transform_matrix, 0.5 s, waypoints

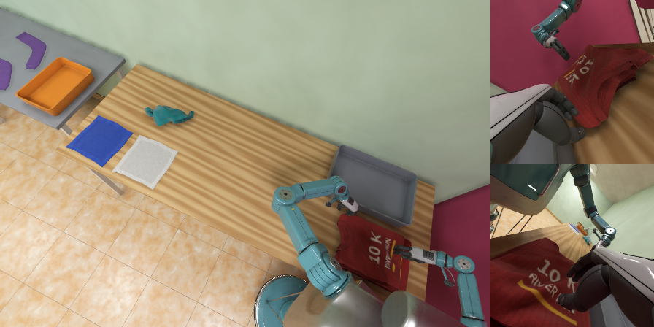R 484 -22 134, -11 26 -96, -37 89 28, 36, tips 15 22 124, 21 72 126, 4 72 125. L 457 284 106, 4 -8 -100, -38 92 -9, 26, tips 15 -27 124, 21 -67 125, 5 -67 125. Base. Camera -213 437 1296, 35 28 -90, 74 -66 8
right matrix: -0.924 -0.366 -0.107 0.484 -0.381 0.886 0.264 -0.022 -0.002 0.285 -0.959 0.134; gripper: 0.036; thumb: 0.015 0.022 0.124; index: 0.021 0.072 0.126; middle: 0.004 0.072 0.125
left matrix: -0.926 -0.375 0.036 0.457 -0.377 0.922 -0.083 0.284 -0.002 -0.091 -0.996 0.106; gripper: 0.026; thumb: 0.015 -0.027 0.124; index: 0.021 -0.067 0.125; middle: 0.005 -0.067 0.125
base: 0.000 0.000 0.000

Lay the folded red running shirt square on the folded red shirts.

right matrix: -0.909 -0.388 -0.155 0.502 -0.418 0.843 0.340 -0.063 -0.001 0.373 -0.928 0.114; thumb: 0.015 0.021 0.124
left matrix: -0.926 -0.375 0.036 0.456 -0.377 0.923 -0.083 0.284 -0.002 -0.091 -0.996 0.106; thumb: 0.015 -0.026 0.125
